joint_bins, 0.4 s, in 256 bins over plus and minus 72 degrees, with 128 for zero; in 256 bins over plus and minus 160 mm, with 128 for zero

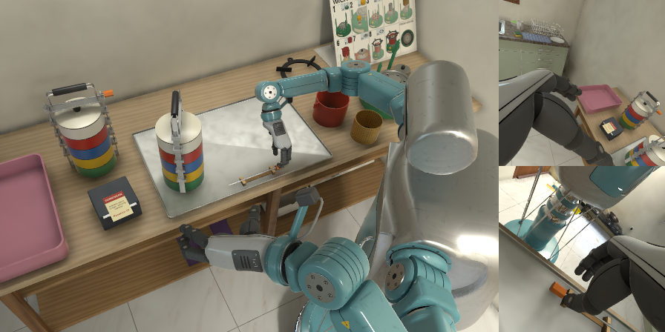R joints 70 52 -68 88 111 -90 -97, 434 -254 68, 2 3 -100, -63 78 2, 34, tips 15 23 124, 21 71 126, 4 71 125. L joints 31 112 23 112 113 -61 92, 436 317 545, 44 -72 -54, -82 -57 10, 96, tips 15 12 123, 21 -106 124, 4 -106 125. Torso joints 273. Base. Camera 311 666 1137, 15 -62 -77, -96 -28 4

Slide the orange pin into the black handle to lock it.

127 127 126 127 126 125 124 91 128 128 128 128 128 128 128 128 128 128 128 128 128 128 128 128 255 128 128 128 128 128 128 128 128 128 128 128 128 128
